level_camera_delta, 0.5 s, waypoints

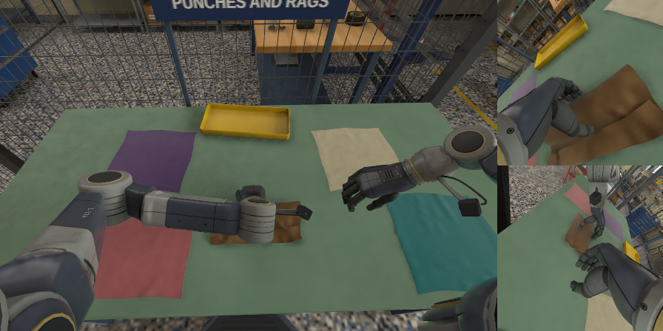R 282 500 258, -2 100 0, -100 -2 5, 31, tips 15 24 125, 21 70 126, 4 70 125, -13 71 121, -27 72 110. L 22 585 285, -1 100 1, 5 1 -100, 71, tips 15 -4 125, 21 -89 126, 4 -89 125, -13 -90 121, -27 -89 109. Base. Head 0 52. Camera 1453, 0 79 61, 100 0 0

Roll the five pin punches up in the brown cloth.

R500500500500500500499t500500500i500500500m500499500r500500500l500500500 L500502500500500500488t500494500i500507500m500509500r500509500l500503500 B500500500
